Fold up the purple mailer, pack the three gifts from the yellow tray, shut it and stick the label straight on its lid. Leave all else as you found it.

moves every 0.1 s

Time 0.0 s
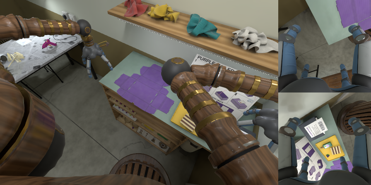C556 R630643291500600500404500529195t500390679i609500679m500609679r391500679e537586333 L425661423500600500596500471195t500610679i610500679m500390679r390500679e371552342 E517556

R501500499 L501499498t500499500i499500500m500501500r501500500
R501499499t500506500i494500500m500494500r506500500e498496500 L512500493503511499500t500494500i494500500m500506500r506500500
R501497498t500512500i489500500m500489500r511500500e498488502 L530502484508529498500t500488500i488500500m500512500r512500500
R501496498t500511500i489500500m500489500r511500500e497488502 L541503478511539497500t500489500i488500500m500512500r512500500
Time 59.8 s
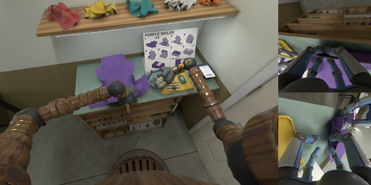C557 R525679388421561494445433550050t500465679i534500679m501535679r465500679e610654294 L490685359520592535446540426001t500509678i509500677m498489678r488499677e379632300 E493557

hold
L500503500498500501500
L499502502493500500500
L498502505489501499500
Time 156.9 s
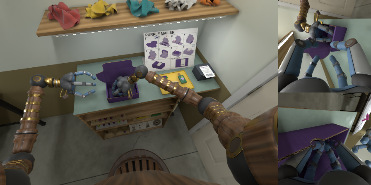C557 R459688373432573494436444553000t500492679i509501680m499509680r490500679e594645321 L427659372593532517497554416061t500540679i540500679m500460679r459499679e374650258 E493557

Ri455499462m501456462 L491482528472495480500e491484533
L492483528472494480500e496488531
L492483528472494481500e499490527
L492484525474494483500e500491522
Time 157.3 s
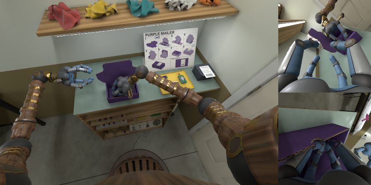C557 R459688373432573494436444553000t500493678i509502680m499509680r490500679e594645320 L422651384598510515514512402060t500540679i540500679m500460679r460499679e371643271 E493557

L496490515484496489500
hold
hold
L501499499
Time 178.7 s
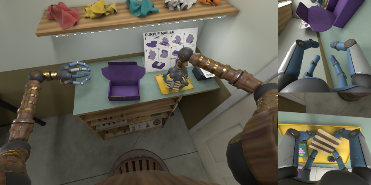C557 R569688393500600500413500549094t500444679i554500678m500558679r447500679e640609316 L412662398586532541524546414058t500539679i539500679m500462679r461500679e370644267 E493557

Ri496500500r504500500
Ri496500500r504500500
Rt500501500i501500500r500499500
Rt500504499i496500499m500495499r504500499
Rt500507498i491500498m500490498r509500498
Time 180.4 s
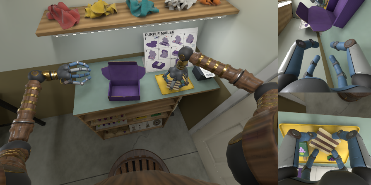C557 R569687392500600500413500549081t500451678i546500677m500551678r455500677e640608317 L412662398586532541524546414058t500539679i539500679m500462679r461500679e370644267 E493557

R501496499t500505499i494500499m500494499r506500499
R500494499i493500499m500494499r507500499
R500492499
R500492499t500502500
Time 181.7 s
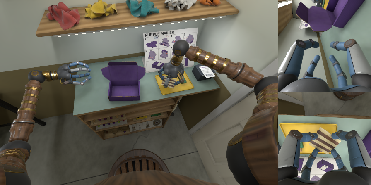C557 R553671386500600504414498551075t500454678i546500678m500549678r455499678e638603322 L412662398586532541524546414058t500539679i539500679m500462679r461500679e370644267 E493557

R449490476503503500500e476507521
R449491476503503500500e472508522
R448492476502503501500e468509523
R447493480502503501500e464508525
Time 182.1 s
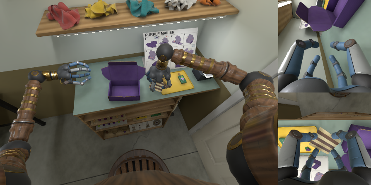C557 R530667376500600508417495556075t500454678i546500678m500549678r455499678e627607331 L412662398586532541524546414058t500539679i539500679m500462679r461500679e370644267 E493557

R447494484502503501500e458506527
R445497491501502501500e454504528
R445499498
R444500502500501500500
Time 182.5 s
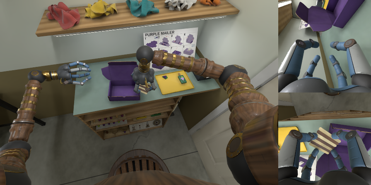C557 R506665372500600510419494558075t500454678i546500678m500549678r455499678e607608343 L412662398586532541524546414058t500539679i539500679m500462679r461500679e370644267 E493557

R444500503 L501499499
R445500504500501501500e447498519
R447500504e450496516
R455500503500501501500e457497511
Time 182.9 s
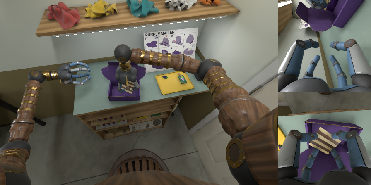C557 R481666374501600509420496560075t500454678i546500678m500549678r455499678e583608352 L413662398586532541524546414058t500539679i539500679m500462679r461500679e371644266 E493557

R466502503e467499506
R482511503500500502500e483504501
R496522503499500502500e496510496
R503527502499500501500e500512494
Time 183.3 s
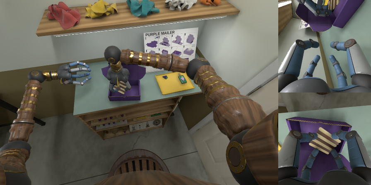C557 R472671375500600507421496561075t500454678i546500678m500549678r455499678e574609353 L413662398586531541524546414058t500539679i539500679m500462679r461500679e371644266 E493557

R503527501499500501500
R502526500499500501500
R501524500499500500500
R501519499
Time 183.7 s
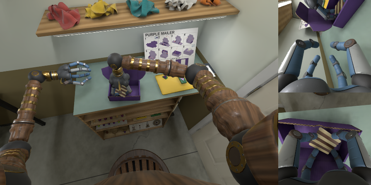C557 R472683376500600505421497561075t500454678i546500678m500549678r455499678e574615350 L413662398586531541524546414058t500539679i539500679m500462679r461500679e371644266 E493557

R501514500
R501507499
R502502499
Rt500499500i497500499m500497500r503501499
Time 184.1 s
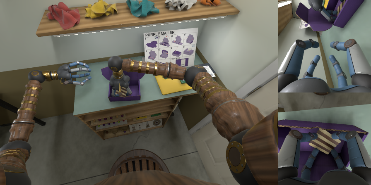C557 R472687376500600505421497561075t500454678i545500678m500549678r455499678e574617350 L413662398586531541524546414058t500539679i539500679m500462679r461500679e371644266 E493557

Rt500497501i502500500m500500501r497501500
R501500499t500494501i506500500m500503501r494501500
Ri507500501r493502501
Ri508500501r492502501
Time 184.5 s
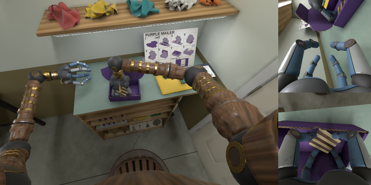C557 R472687376500600505421497561082t500449679i548500678m500551679r452499678e574617349 L413662398586531541524546414058t500539679i539500679m500462679r461500679e371644266 E493557

Ri506499501r493501501
Ri505499500r495501500
Rr496501500
hold
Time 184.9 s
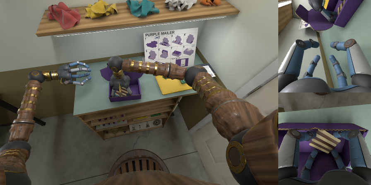C557 R472687376500600505421497561083t500448679i554500679m500552679r446500679e574617349 L413662398586531541524546414058t500539679i539500679m500462679r461500679e371644266 E493557

Ri501500500r499500500
hold
Ri499500500r501500500
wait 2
R502499499i498500500r501500500
Rr502500500
hold
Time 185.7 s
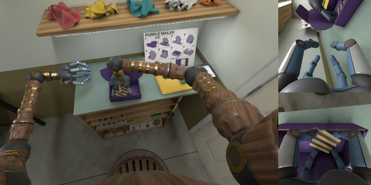C557 R472687376500600505421497561083t500448679i552500679m500552679r448500679e574617349 L413662398586531541524546414058t500539679i539500679m500462679r461500679e371644266 E493557

hold
R501489499
R501478499e500489506
R502473499e500486508
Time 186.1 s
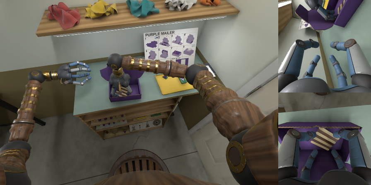C557 R472681376500600505421497561083t500448679i552500679m500552679r448500679e574615350 L413662398586531541524546414058t500539679i539500679m500462679r461500679e371644266 E493557

R505472498t500498500i501500500m500502500r498500500e503488506
R519469495502500501500e518490502
R537468494504500501500e537491497
R553478497504500501500i501500500e550496490
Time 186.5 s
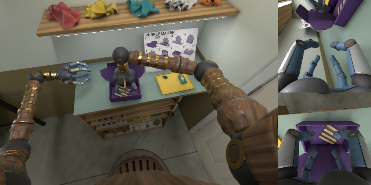C557 R483668374499600510421493561087t500447679i553500679m500553679r447500679e584610351 L413662398586531541524546414058t500539679i539500679m500462679r461500679e371644266 E493557

R562492500e556500484
R566500501501500500500e557501478
R566501502e556500474
R565501505e553498472
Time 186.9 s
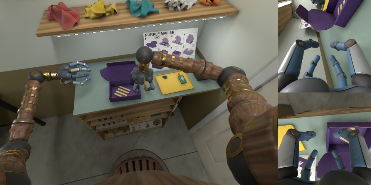C557 R511667375498599512421491560087t500446679i553500679m500553679r447500679e609610341 L412662398586531541524546414058t500539679i539500679m500462679r461500679e370644266 E493557

R564503509500500499500e549496471
R563505514500499499500e544494472
R562506519499498499500e539492473
R561507522e533491475
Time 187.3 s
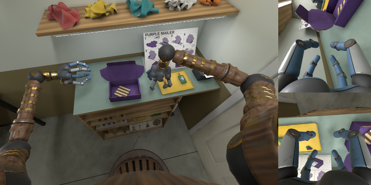C557 R538670383498599512419491559087t500446679i553500679m500553679r447500679e630608328 L412662398586531541524546414058t500539679i539500679m500462679r461500679e370644267 E493557

R560507523499499500500e529491476
R560507523499498500500
R560507524499498499500
R559507523499498499500
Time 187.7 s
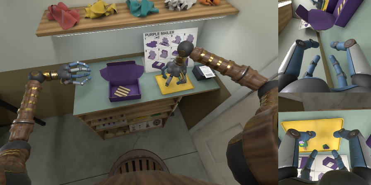C557 R564673393498600509418493556087t500446679i553500679m500553679r447500679e642605317 L412662398586532541524546414058t500539679i539500679m500462679r461500679e370644267 E493557

R559507523e516491485
R559507523500499499500e513490489
R555506521500498499500e509492492
R534503512
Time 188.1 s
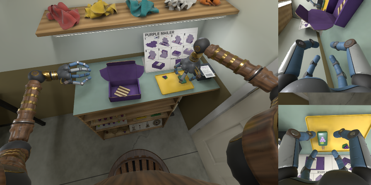C557 R588677403498600508416494554087t500446679i553500679m500553679r447500679e648601311 L412662398586532541524546414058t500539679i539500679m500462679r461500679e370644266 E493557

R511500504
hold
hold
hold
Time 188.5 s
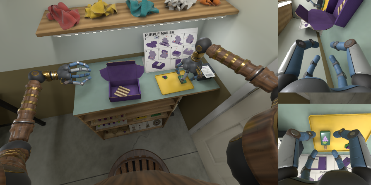C557 R589677403498600509416494554087t500446679i553500679m500553679r447500679e648601310 L412662398586532541524546414058t500539679i539500679m500462679r461500679e370644267 E493557

hold
R499499498
R498499498
hold
hold
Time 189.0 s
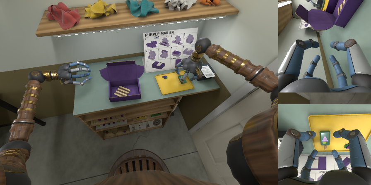C557 R589677403498600509416494554087t500446679i553500679m500553679r447500679e648601310 L412662398586532541524546414058t500539679i539500679m500462679r461500679e370644267 E493557

hold
R499514502496499499500
R498528505492498499500
R497528505494498499500
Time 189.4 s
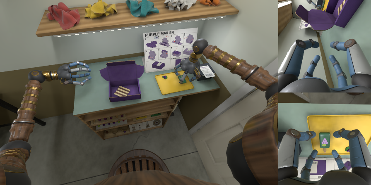C557 R588683405499600502415498553087t500446679i553500679m500553679r447500679e644603315 L412662399586532541524546414058t500539679i539500679m500462679r461500679e370644267 E493557

R499520501498499499500
R500510498
hold
R500499499500500500500
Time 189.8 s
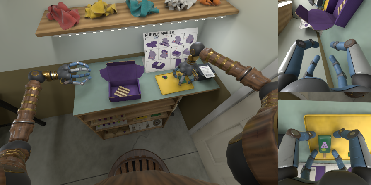C557 R588689405500600500415499553087t500446679i553500679m500553679r447500679e643605315 L412662398586532541524546414058t500539679i539500679m500462679r461500679e370644266 E493557

Rt500502500i498500500m500498500r503500500
Rt500505500i495500500m500495500r505500500
R500499499
Rt500504500i495500500m500495500r505500500
